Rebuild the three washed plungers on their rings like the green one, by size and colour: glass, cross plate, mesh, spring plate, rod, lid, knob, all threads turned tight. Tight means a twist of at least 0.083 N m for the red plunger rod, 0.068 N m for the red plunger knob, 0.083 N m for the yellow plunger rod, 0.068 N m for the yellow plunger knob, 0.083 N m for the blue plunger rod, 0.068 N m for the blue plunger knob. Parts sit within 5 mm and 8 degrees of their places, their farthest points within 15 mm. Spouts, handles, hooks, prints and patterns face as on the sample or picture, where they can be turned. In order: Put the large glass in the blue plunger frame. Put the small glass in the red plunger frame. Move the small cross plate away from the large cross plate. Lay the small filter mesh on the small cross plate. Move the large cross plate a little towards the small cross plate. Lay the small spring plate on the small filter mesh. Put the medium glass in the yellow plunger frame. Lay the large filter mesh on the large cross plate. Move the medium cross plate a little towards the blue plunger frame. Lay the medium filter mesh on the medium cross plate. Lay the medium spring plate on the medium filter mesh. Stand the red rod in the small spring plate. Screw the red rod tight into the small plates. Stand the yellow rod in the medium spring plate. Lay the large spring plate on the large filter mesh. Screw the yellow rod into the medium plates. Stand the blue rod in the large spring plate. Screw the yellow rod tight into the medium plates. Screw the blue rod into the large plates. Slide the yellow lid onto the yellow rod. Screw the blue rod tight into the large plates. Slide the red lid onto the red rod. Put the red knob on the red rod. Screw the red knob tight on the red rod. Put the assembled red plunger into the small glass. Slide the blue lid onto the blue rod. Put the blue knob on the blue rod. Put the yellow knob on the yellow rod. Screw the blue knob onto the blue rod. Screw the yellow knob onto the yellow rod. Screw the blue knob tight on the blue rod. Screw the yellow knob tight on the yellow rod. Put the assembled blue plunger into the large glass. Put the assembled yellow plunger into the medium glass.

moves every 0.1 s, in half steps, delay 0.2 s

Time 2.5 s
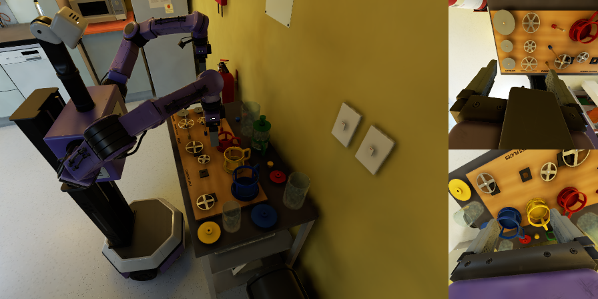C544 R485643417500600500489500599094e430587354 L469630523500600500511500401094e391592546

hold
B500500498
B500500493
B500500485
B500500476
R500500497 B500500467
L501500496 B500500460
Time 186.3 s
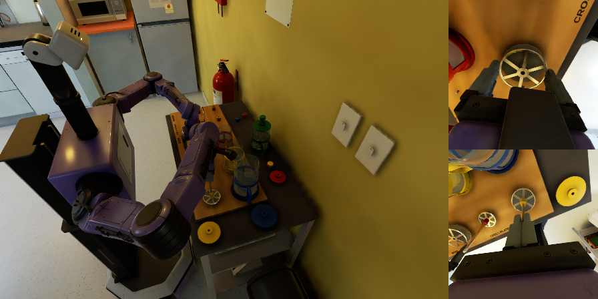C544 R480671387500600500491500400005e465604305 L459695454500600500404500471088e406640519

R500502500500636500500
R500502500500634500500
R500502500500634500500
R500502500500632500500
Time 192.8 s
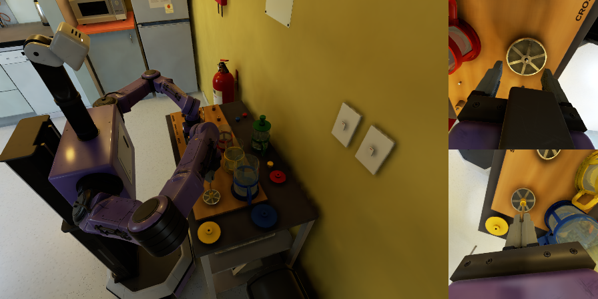C544 R480671387500600500568500573005e464602306 L460688457500600500407500463060e405638520

R500500500500644500500 L521384576499452502500
R500500500500644500500 L520386575499450502500
R500500500500644500500 L520396575500450500500
R502500501498644499500 L521410576500450500500
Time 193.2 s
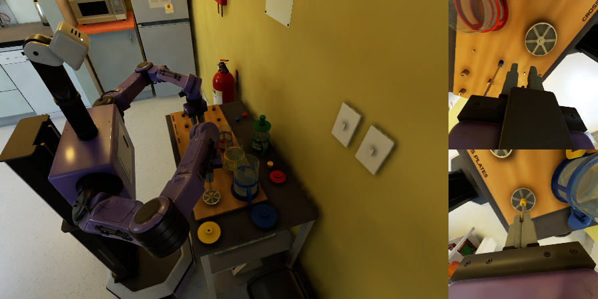C544 R480671387500600500600500503005e465603306 L463669469500600500419500441022e400628522

R502500501498642499500 L521434576502452501500e484474500
R502500501498642499500 L519462572502454501500
R501500498500642497500 L517488562502460501500
R501500498500644497500 L514504547500470500500
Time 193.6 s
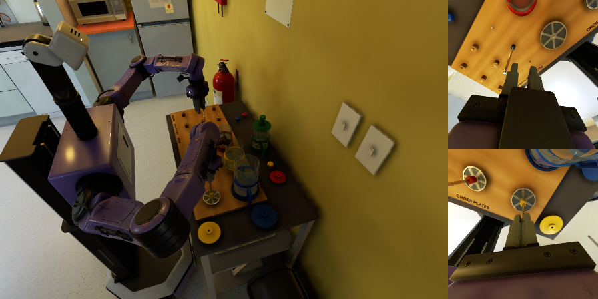C544 R480671387499600500573500431005e465604306 L466655481500600500438500421022e396621522

R501500498500644497500 L509508530500480500500
R500500500500644500500
R502500501500644500500 L502504507
R502500501498644499500
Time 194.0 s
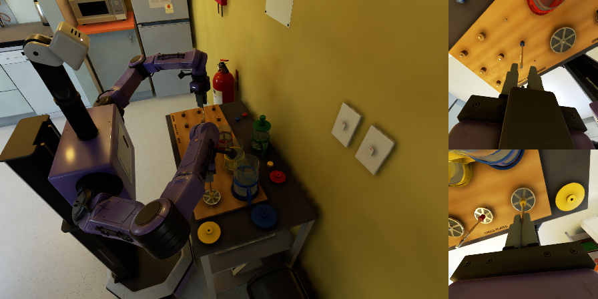C544 R480671387500600500503500400005e465604306 L468655488500600500452499412022e394621522

R500500500498642499500
R500500500498642499500
R501500498498642499500
R501500498500644500500
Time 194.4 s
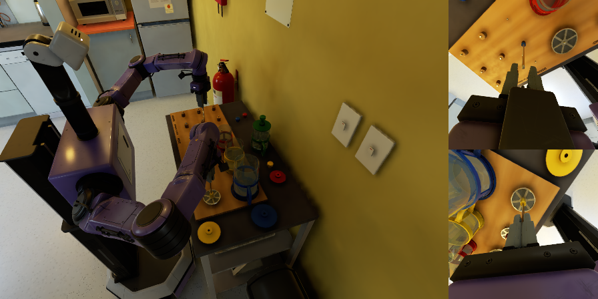C544 R480671387500600500431500427005e466605306 L468655489500600500453500412022e394621522

R501500498500634500500
R500500500498618499500e505510497
R500500500498586499500
R500500500498552499500
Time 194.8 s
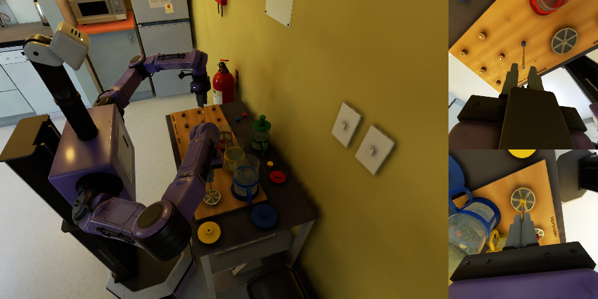C544 R480671387500600501400500496005e466605305 L468655489500600500453500412022e394621522

hold
hold
hold
R500500500500500500500
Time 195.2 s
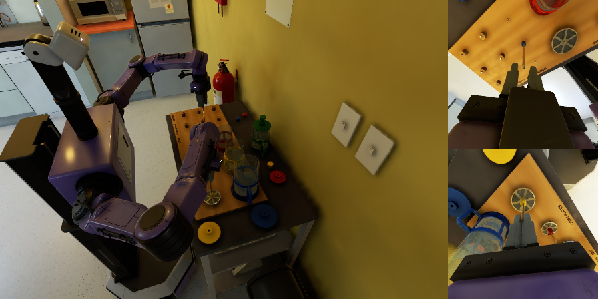C544 R480671387500600500403500526005e466607305 L468656489500600500453500412022e394621522

R500500500500500500510 L500502500
L500512500
R500500500500496500500 L500528497
R500500500500474500500 L498552499
R500500500500444500500 L500568500
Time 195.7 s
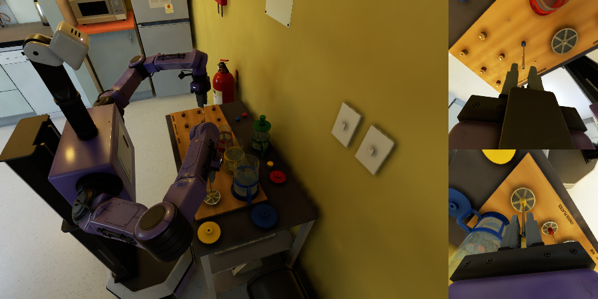C544 R480671387500600500403500526015e466607305 L468656489500600500453500412022e394621522

R500500500500410500500 L500568500e493536509
R500500500500382500500 L500554500
R498500499500366500500 L500532500
R498500499500360500500 L500516500501500498478
